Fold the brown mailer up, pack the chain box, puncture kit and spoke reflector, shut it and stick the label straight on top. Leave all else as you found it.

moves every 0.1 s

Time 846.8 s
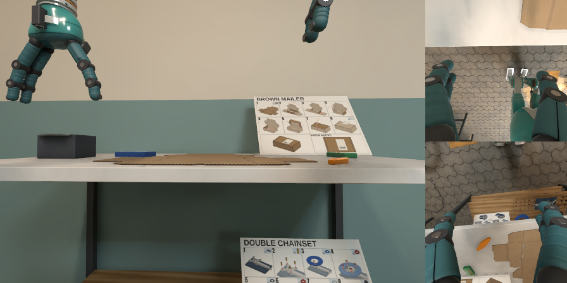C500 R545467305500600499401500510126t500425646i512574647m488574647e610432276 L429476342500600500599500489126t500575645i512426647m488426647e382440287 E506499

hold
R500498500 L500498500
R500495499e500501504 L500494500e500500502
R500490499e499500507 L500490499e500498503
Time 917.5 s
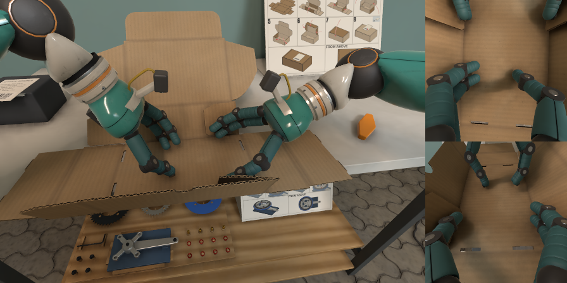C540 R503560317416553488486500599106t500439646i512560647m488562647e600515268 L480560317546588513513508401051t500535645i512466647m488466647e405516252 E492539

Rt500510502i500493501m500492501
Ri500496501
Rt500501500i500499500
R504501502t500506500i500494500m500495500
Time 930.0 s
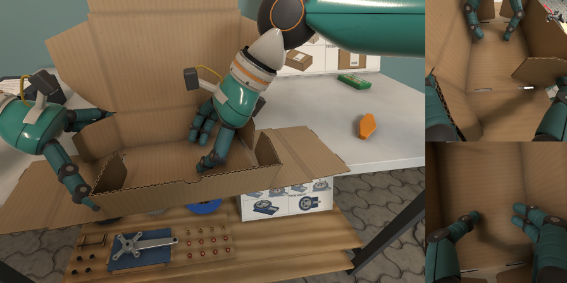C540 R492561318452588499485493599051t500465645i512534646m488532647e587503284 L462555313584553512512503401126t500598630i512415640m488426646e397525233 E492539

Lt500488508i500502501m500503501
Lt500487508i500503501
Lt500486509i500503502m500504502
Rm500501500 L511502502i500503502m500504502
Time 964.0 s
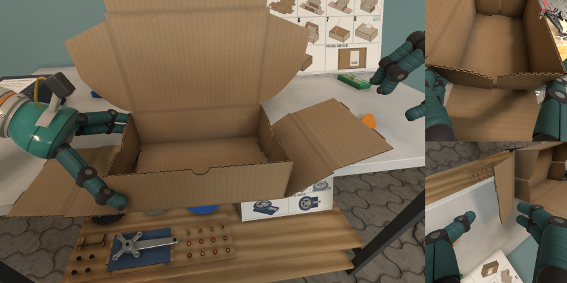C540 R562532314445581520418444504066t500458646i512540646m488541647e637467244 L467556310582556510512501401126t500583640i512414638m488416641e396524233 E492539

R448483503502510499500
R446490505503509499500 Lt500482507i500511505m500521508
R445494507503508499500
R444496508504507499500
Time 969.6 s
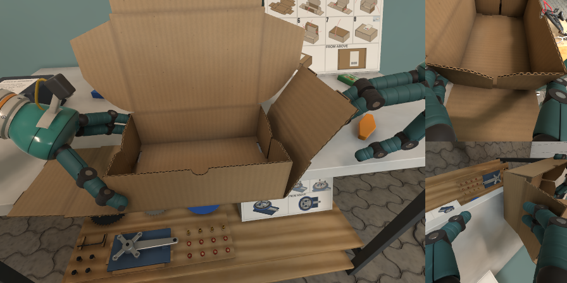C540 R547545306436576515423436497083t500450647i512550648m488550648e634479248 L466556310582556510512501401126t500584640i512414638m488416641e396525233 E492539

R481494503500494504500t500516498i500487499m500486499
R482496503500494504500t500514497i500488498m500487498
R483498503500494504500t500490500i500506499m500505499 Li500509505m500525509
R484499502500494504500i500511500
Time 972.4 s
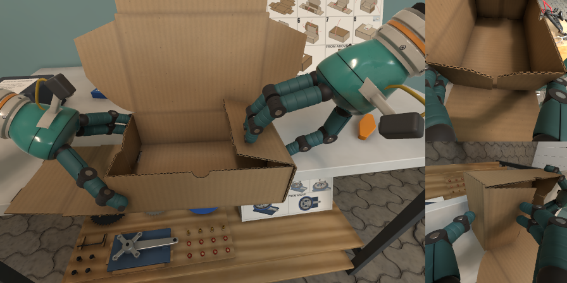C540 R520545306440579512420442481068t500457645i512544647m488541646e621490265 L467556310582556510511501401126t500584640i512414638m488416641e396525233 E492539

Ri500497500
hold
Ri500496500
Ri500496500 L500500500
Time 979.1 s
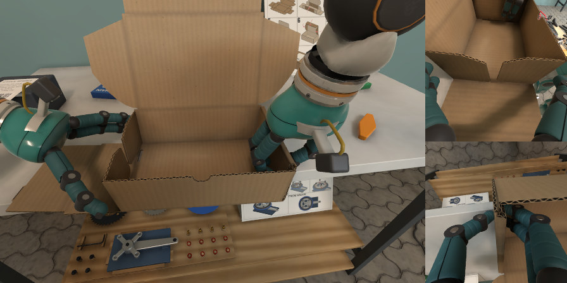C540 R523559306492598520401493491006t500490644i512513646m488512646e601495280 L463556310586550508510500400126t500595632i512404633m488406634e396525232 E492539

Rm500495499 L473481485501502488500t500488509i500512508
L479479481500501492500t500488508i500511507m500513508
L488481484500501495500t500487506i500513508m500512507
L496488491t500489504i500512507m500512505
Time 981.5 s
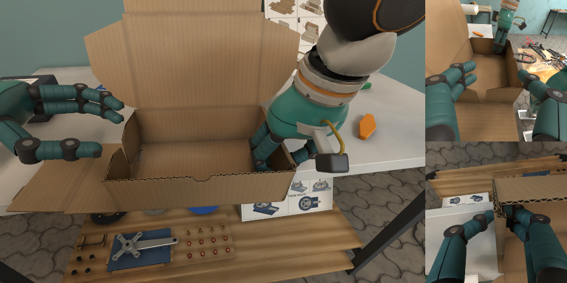C540 R523559306492598520401493491006t500490644i512513646m488512647e601495280 L464536304596527506507500400063t500543646i512463647m488462647e395527227 E492539

L514499505500500499500t500493500i500512500m500512500
L515499505t500489500i500511500m500512500
L514500505t500488500i500506500m500506500
L514500505500500499500t500488500i500504500m500505500
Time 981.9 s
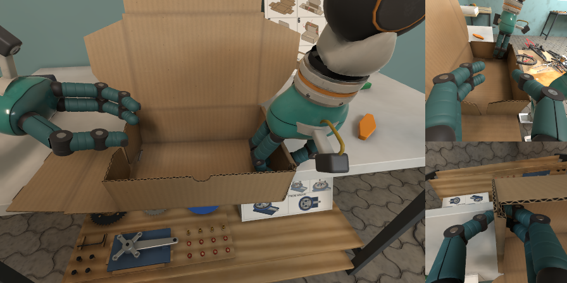C540 R523559306492598520401493491006t500490644i512513646m488512647e601495280 L470536306596526506507500400040t500532646i512475647m488475647e398528229 E492539

L514500505t500498499i500504499m500504499
L515500505500500499500t500498500i500502500m500502500
Ri500500501 L515500505t500497500i500502500m500502500
L515500505500499499500t500493499i500503499m500503499
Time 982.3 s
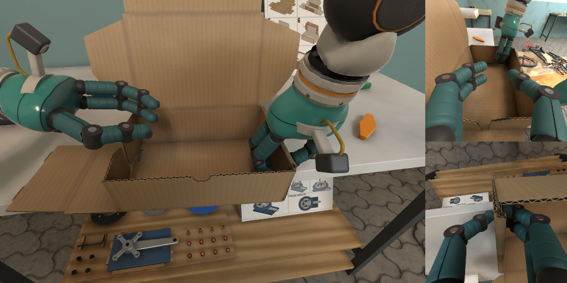C540 R523559306492598520401493491006t500490644i512513646m488512647e601495280 L476536308597524506506500400033t500528645i512478647m488478647e401529232 E492539

L514500505t500499500i500499500m500499500
Ri500498498 L514500505500500499500t500499500i500499500m500499500
L516500506499500499500t500496500i500504500m500504500
L521500507498499499500t500496500
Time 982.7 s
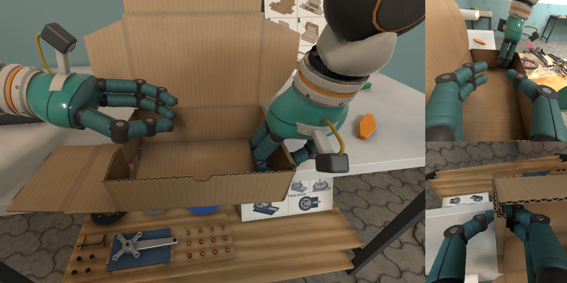C540 R523559306492598520401493491006t500490644i512513646m488512647e601495280 L483536310597523507507499400027t500523645i512479646m488479646e405530235 E492539

L530500508496497499500t500496500
L542500511492495498500t500496500i500504500m500504500
L550499514489494497500t500496500i500504500m500504500
Ri500499500m500495498 L553500515487493497500t500496500i500504500m500504500
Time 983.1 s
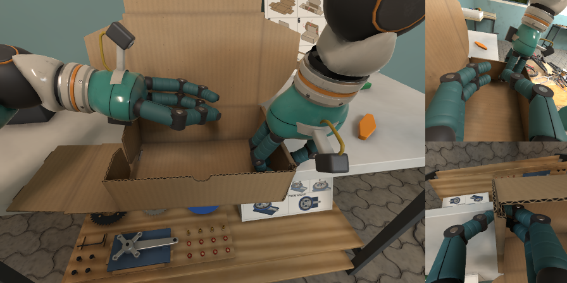C540 R523559306492598520401493491006t500490644i512513645m488512647e601495280 L497536314597521509511490401017t500518645i512484646m488484646e415531240 E492539

L553500514487493497500t500496500i500504500m500504500e529499517
L552500514487493498500t500496500i500504500m500504500
L548501513488493498500t500496500i500504500m500504500
L538506510491494498500t500496500i500504500m500504500
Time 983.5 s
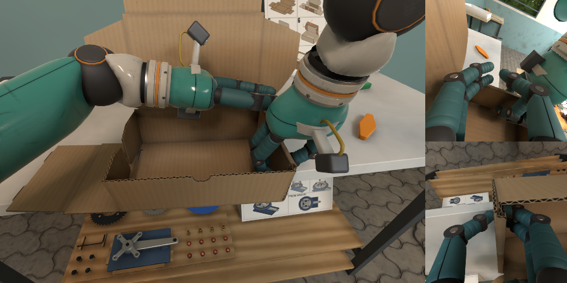C540 R523559306492598520401493491006t500490644i512513645m488512646e601495280 L522535321597519515520469407006t500513645i512489646m488489646e428530247 E492539

L523511507494496499500t500496500i500504500m500504500
L510513503t500496500i500504500m500504500
L502514501t500496500i500504500m500504500
Rt500506498i500500501 L500514499t500498500i500501500m500501500
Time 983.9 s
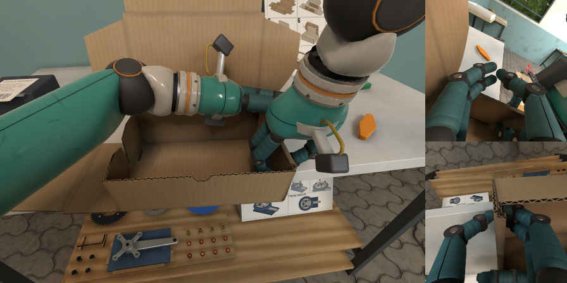C540 R523559306492598520401493491006t500490644i512513646m488512646e601495280 L529539323597519517523464410000t500508645i512494646m488495646e434530248 E492539

L500517498t500497499i500502499m500501500
L500519497t500494497i500505498m500502499
Rt500505498i500497498 L499520497
L499520496t500498499i500501500m500498501
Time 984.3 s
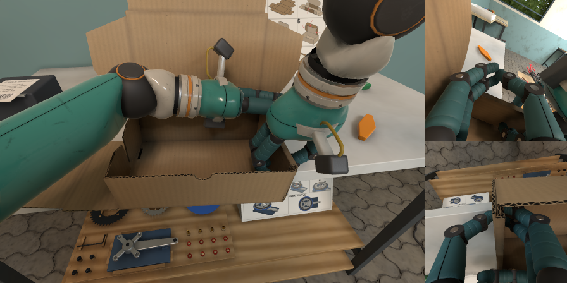C540 R523560306492598520401494491006t500490644i512513646m488512647e601495281 L529540324597519518524466409000t500506645i512497645m488500645e435531249 E492539

Ri500498499m500494498
hold
hold
R500501501
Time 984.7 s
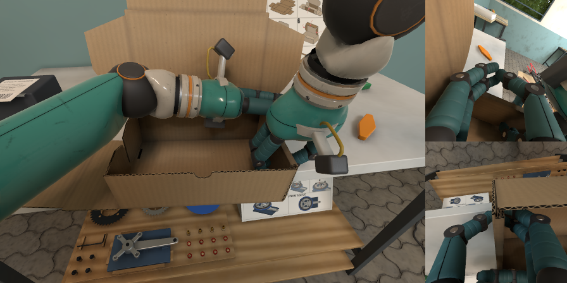C540 R523560306492598520401494491006t500490644i512513646m488512647e601495281 L529540324596519518524467409000t500507645i512496646m488500645e435530249 E492539

hold
hold
R500500501
Ri500499500 Lt500498499
Rt500502499m500497499 L499511496
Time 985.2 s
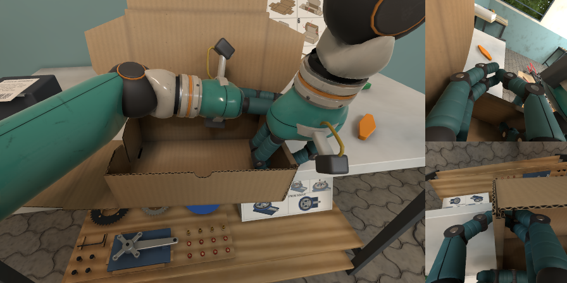C540 R523560306492598520401494491006t500490644i512514646m488512647e601495281 L529540324596519518524467409000t500507645i512496646m488500645e435530249 E492539

R499499500500500499500t500499500i500500499m500501500 L499500496m500496501
R498498500500501498500t500498500i500502500m500502500 L491488495498502500500t500502500i500497501m500493502
R498497501500501497500t500499500i500501500m500499500 L479477493502503501500t500514502i500485502m500483502
R499492501500501497500t500499500i500501500m500501500 L464476493506504503500t500522501i500478501m500478501
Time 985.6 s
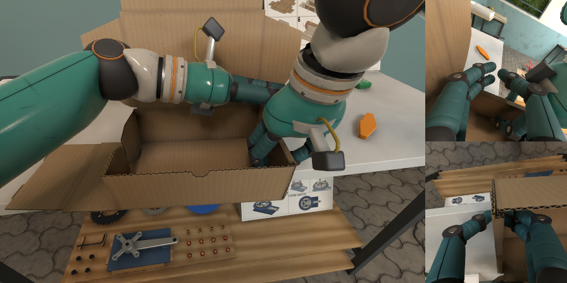C540 R523558306495598520400497492009t500488644i512515646m488514647e599495282 L523533322596522516522469408010t500515646i512488647m488488647e429530249 E492539

R499487501500501496500t500498500i500503500m500503500 L453490490508506505500t500525500i500475500m500475500
R499475501499501497500t500486500i500512500m500514499 L448499490509507506500i500481499m500482499
R500461501498501499500t500484501i500513501m500514500 L449501489509507506500
R500460502496505501500t500491501i500507501m500507500 L448499489510507506500t500503500m500495500
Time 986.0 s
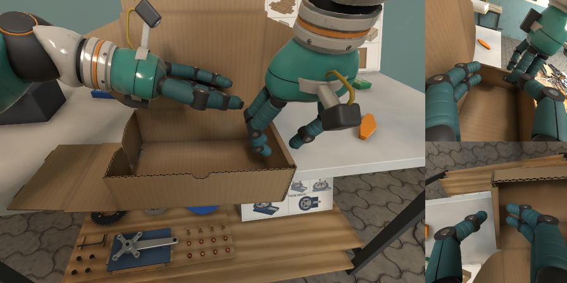C540 R523545307498598519400499494033t500475645i512525646m488526647e598489285 L501532317595529511516484403051t500535645i512467646m488467646e414528245 E492539

R498473502494510503500t500489501i500510500m500509500 L449501489510507506500m500498500
R496487503493514505500i500507500 L450502490510507507500t500508500i500491500m500491500
R496496503494516506500 L451501490511507508500t500516500i500483500m500483500
R496500503494517507500 L456502489512506509500t500522500i500476500m500476500
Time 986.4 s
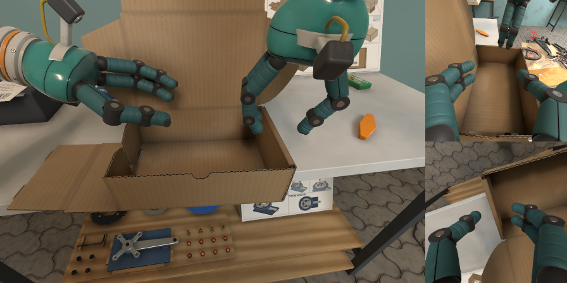C540 R521540308494599511402492516049t500467645i512532647m488532647e598487286 L479532313592538508507502400075t500547646i512455647m488455647e401524240 E492539

R496501502494517507500 L464503489513506510500t500526500i500475500m500478500e474488488
R496501502495517506500 L470505489514506511500t500525500i500479501m500479501
R496501503495517506500 L474505490514505511500m500487500
R496501503494516506500 L475505490514505511500t500507499i500492499m500490499
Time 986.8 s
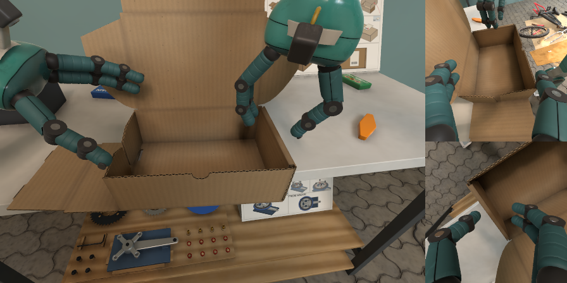C540 R519539309486599505410485541049t500466645i512533647m488533647e598489284 L466534308586551511498524403126t500574646i512429648m488430647e391519234 E492539

R496501502494516507500 L475505490514505511500t500502499i500496499
R496501502495517507500 L475505490514505510500
R497500502495517506500 L475505490514505510500
R497501503495516506500 L475505490514505511500
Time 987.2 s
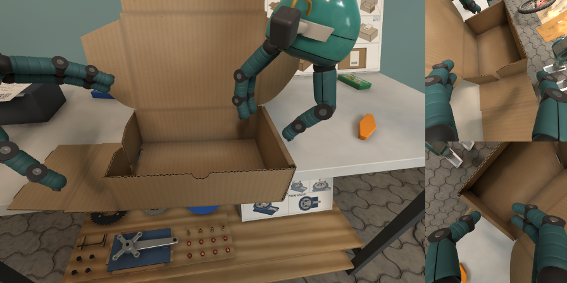C540 R517539310479598502423482561049t500466645i512533647m488533647e599492283 L456536305579560516488541410126t500575645i512426647m488427647e384516227 E492539

R496501503495516506500 L475505489514505511500
R496501502494516506500 L475505489514505510500
R496500502494516507500 L475505489514505510500
R496500502495517507500 L475505490514504511500
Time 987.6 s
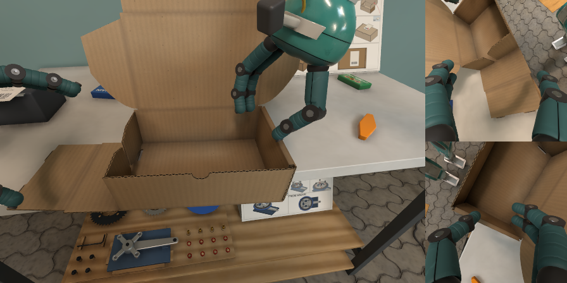C540 R515539311470595500441482579049t500466645i512533647m488533647e600495281 L445538300570567525474556421126t500576645i512426647m488427647e378513217 E492539

R496500502495517506500 L475505490514504511500
R496501502495516506500 L475505489514505510500
R496501502494516506500 L475506489514505510500
R496501502495516506500 L475506490514505511500
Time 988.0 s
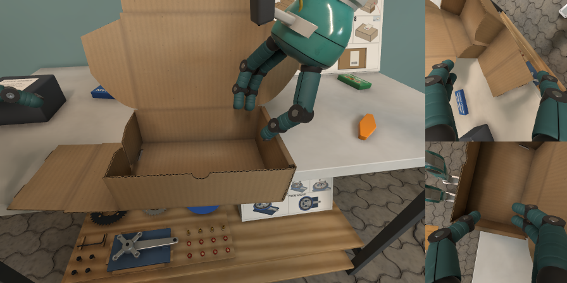C540 R513539312461592501467485593049t500466645i512533647m488533647e602498278 L433541296560571537458567439126t500576645i512426647m488427647e373510206 E492539

R496501502495517507500 L475505490514505511500
R492508502495516507500 L474506489514505511500
R487517502495515506500 L474508488514506510500
R482529502496511504500 L471515487511508510500
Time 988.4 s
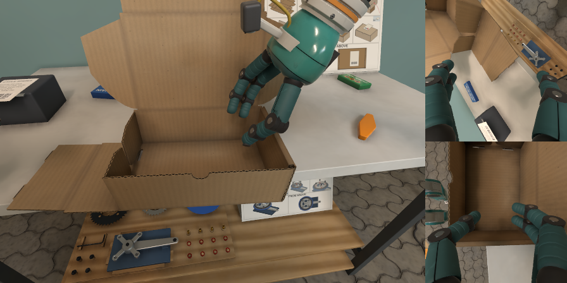C540 R509544313453588504491490599049t500466645i512533647m488533647e601503276 L421544291552571547442570458126t500576645i512426647m488426647e370507193 E492539

R479539501e484519497 L469524486506510511500
R479541501 L468532486501512511500
R484536501 L471535486497514509500
R490528500 L476531488496512507500
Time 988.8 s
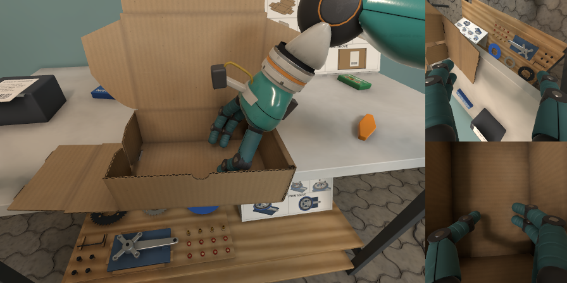C540 R501560313453588504493492599049t500466645i512533647m488533647e594511274 L408558285549578539426561471126t500576645i512426647m488426647e370505188 E492539

R495520500 L483522492497509506500
R498512499 L491513495498505504500
hold
L499502500499500500500
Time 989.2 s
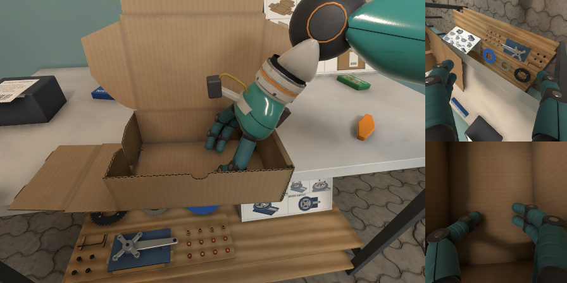C540 R500562313452587504492492599049t500467644i512533647m488534646e593513274 L404563283548581534422557474126t500576645i512426647m488426647e370505190 E492539

Rt500498502
R500510500501501499500
L499507502
Rt500497502m500499500 L498519502500501500500
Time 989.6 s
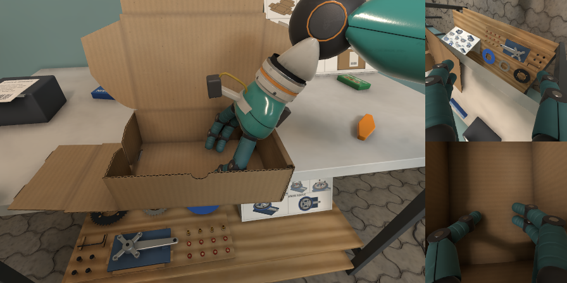C540 R500562313452588504493492599049t500467645i512533647m488534646e593513274 L404565283548581533422557474126t500576645i512426647m488426647e370505190 E492539

R500511500 L499529501
L501534501
Rt500496502 L509528502
L520514504
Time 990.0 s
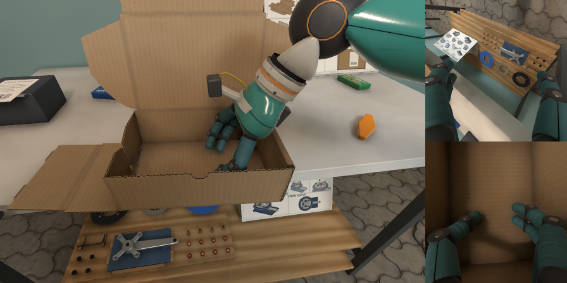C540 R500562314452588503493492599049t500467645i512533647m488533646e593513274 L406576283549581533422557475126t500576645i512426647m488426647e374512191 E492539

L524499504
L521486503
Rt500496502 L514477507
L511473512
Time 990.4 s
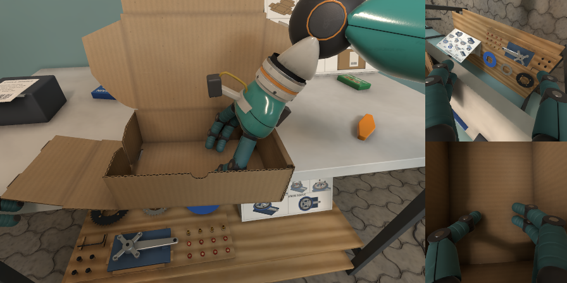C540 R500562314452588503493492599049t500467645i512533647m488533646e593513274 L414572285548581533422557475126t500576645i512426647m488427647e374512193 E492539

Rm500499501 L512470516
Rt500495503 L514468517500501500500t500499501i500501500m500500499
R500511499 L518469516500502499500t500490501i500509500m500509500
Rt500495502 L522471516501504498500t500487500i500512500m500511500
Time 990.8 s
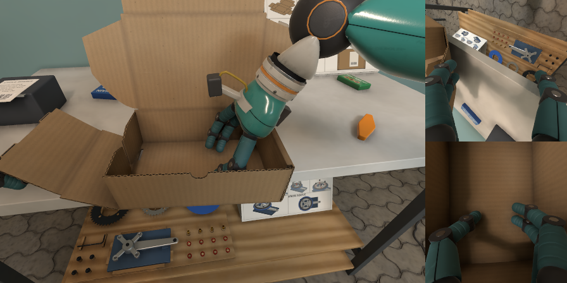C540 R500561314452588503493492599048t500467646i512533647m488533647e593513274 L422557292549581532422557477119t500569646i512434647m488433647e372510200 E492539

Rt500494502 L526473518501506497500i500511499m500511499
L528476518501507496500t500492499i500510499m500510499
Rt500494501 L529479516501508496500t500494500i500509500m500510500
Rt500494501m500500499 L530481514501509496500t500494500i500505500m500506500
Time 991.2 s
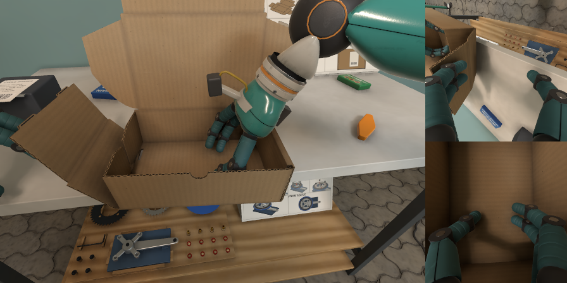C540 R500561314452588503493492599049t500467646i512533647m488532647e593513274 L434547298557577528422562487094t500559646i512448647m488446647e374510211 E492539

Rt500493501 L530485513501509495500t500494500i500504500m500511500
L529488511501509495500t500492500i500504500m500505500
Rm500501500 L525491509501507495500t500491500i500504500m500505500
L519494507500506496500t500497500i500500499m500501500
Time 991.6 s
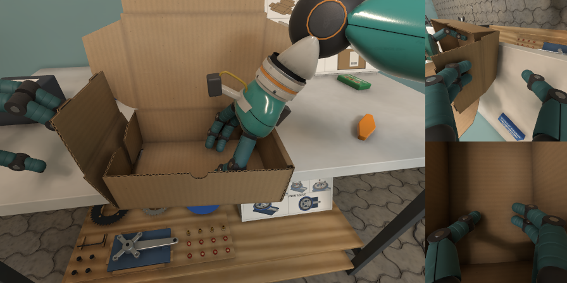C540 R500561314452588503493492599049t500466645i512533647m488532646e592513274 L446542302565573522426567497078t500549646i512454647m488453647e378512221 E492539

L515497505500505497500t500498500i500504500m500507500
L514498504501504497500t500490500i500510500m500513500
L514499504501504497500t500480498i500516498m500517498
L514500503500504497500t500482498i500515498m500514498
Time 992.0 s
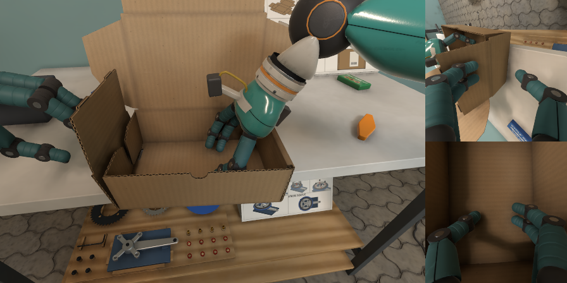C540 R500561314452588503493492599049t500466645i512533647m488533647e593513274 L453541303569570518429570502051t500536645i512467645m488467646e381514226 E492539

L515501503501504497500t500503500i500493500m500493500
L516501503502504497500t500510501i500486502
L521502503503503496500i500483502m500489501
Rt500493502 L525503502504502496500t500501500i500491501m500499500
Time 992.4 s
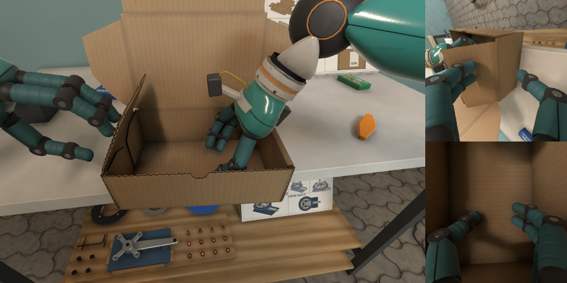C540 R500561314452588503493492599049t500466645i512533647m488533646e593513274 L461541304574565516433574508065t500542645i512461647m488459646e385517228 E492539

L525506501503501501500t500501500i500489500m500499500
L522507500502499509500i500491500
L516505501501497514500
L510504501500497515500i500497500
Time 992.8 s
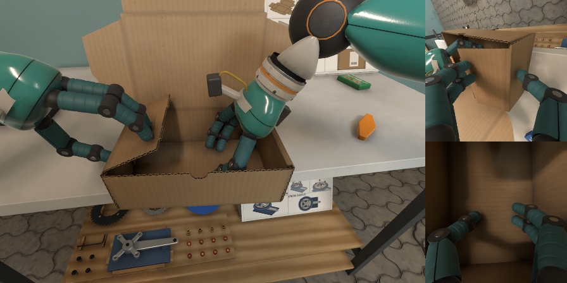C540 R500561314452588503493492599049t500466645i512533647m488533647e592513274 L469543304564574519424564509070t500542645i512451646m488459646e388517233 E492539

L504503501500497511500i500501500
Lt500499500i500499500m500501500
L500501501t500495499i500504500m500504500
L500501501500500501500t500492499i500506500m500505500
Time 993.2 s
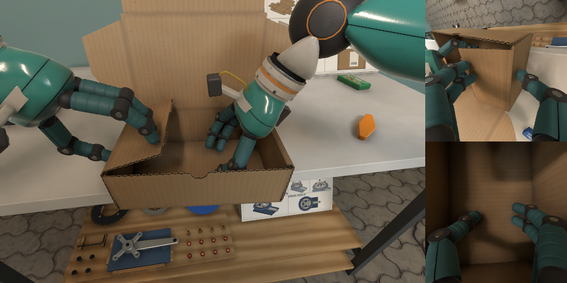C540 R500561314452588503493492599049t500466645i512533647m488533647e593513274 L469544304559578520419559507068t500541645i512451646m488461646e389516236 E492539

Li500507500m500505500
Lt500494500m500504500
Lt500494500i500506500m500504500
hold
R500511498t500493501 L502502501500500504500t500496500i500504500m500501500
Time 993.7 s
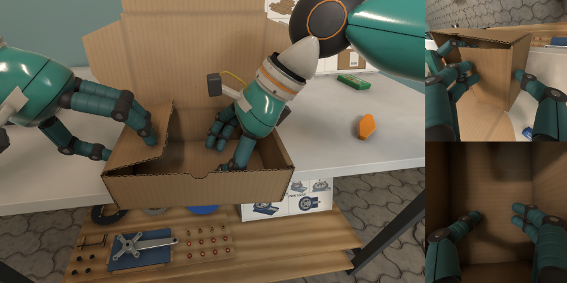C540 R500561314452588503493492599049t500466645i512533647m488533646e593513274 L469544304558579521419558507061t500538645i512455646m488466646e389516236 E492539

R500510498 L504504501499499511500t500497500i500503500m500499500
L505507501499498516500t500498500
L505509501499497517500t500500501m500498500
L505511501499496517500i500505500
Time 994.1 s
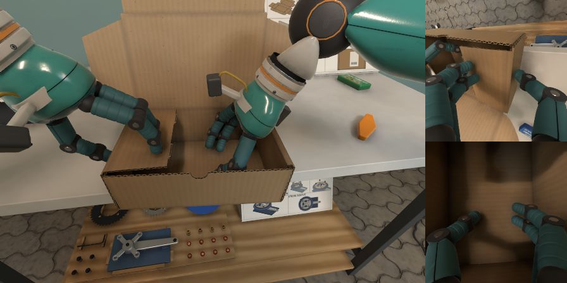C540 R500561314452588504493492599050t500466645i512533647m488533647e593513274 L470546304541589521409541504060t500538646i512457646m488465646e392513243 E492539

L504511501499496518500i500505501
L502511501499496518500t500499499i500505500
L501510501499496518500t500497499i500501500m500502500
Rt500494502 L499509501499496517500t500494499i500503500m500504500
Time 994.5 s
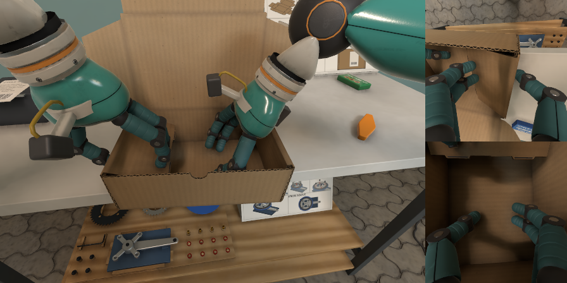C540 R500561314452588504493492599050t500466645i512533647m488533647e592513274 L471551304516596521401516498057t500537645i512461646m488464646e399511253 E492539

L498509501499497516500m500504500
L497510501499498513500
L496512501499498510500
L494512501500498506500
